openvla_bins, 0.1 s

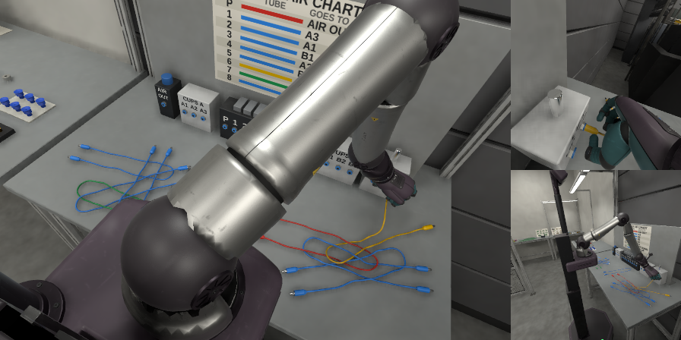R 375 57 823, 10 33 94, 90 37 -23, 14, tips 17 27 106, 17 69 108, 6 44 71, -10 40 62, -21 39 58. Base. Camera 1584, 7 -65 -76

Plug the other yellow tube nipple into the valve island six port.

136 133 123 127 137 138 37 128 128 128 128 128 128 128 128 128 128 128 128 128 128 128 128 128 128
